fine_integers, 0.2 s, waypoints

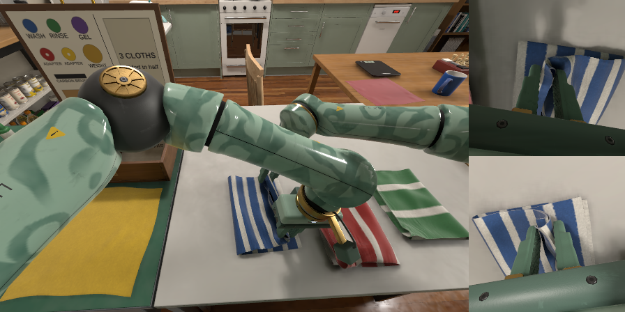R 545 -88 791, 0 24 -97, 9 -97 -24, 17. L 396 -118 791, 2 18 -98, -8 98 18, 17. Base. Head 0 46. Camera 221 0 1215, 70 0 -72, 0 -100 0
54473,-8833,79084,-28943,-1314,-212,1749,39562,-11763,79109,-1298,31030,2771,1662,0,0,0,2,7998

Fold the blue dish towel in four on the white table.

54530,-9872,79135,-29551,-1342,-165,1748,39509,-12612,79163,-1316,31034,1951,1661,1,-2,2,10,7999
